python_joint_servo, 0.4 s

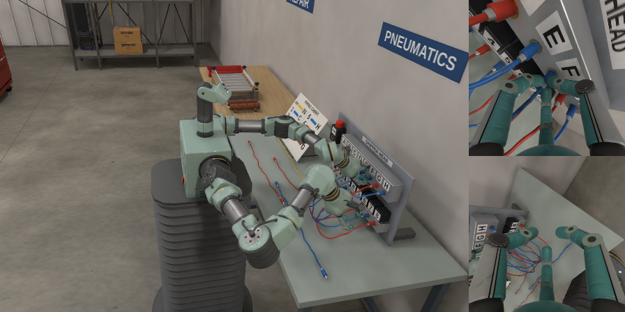R joints 143 84 -118 123 -124 95 10, 449 -432 328, 61 0 -79, -79 0 -61, 32, tips 0 -24 146, 21 12 147, -20 12 147. L joints 92 -8 -89 66 68 -93 -73, 692 -122 257, 80 0 -60, 60 0 80, 8, tips 0 9 144, 10 -8 145, -11 -8 145. Torso joints 402. Base. Camera -137 -1227 1112, 19 83 -52, 98 -20 4
right.servo_j([2.504, 1.473, -2.052, 2.148, -2.160, 1.651, 0.180])
right.gripper.move(0.032)
right.move_thumb(0.000, -0.024, 0.146)
right.move_index(0.021, 0.012, 0.147)
right.move_middle(-0.020, 0.012, 0.147)
left.servo_j([1.614, -0.134, -1.556, 1.154, 1.193, -1.631, -1.278])
left.gripper.move(0.008)
left.move_thumb(0.000, 0.009, 0.144)
left.move_index(0.010, -0.008, 0.145)
left.move_middle(-0.011, -0.008, 0.145)
torso.move(0.402)
base.move(0.000, 0.000, 0.000)

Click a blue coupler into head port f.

right.servo_j([2.516, 1.472, -2.045, 2.149, -2.158, 1.669, 0.172])
right.gripper.move(0.031)
right.move_thumb(0.000, -0.024, 0.147)
left.servo_j([1.638, -0.118, -1.587, 1.213, 1.222, -1.656, -1.217])
left.gripper.move(0.000)
left.move_index(0.007, -0.004, 0.143)
left.move_middle(-0.006, -0.004, 0.143)
torso.move(0.397)
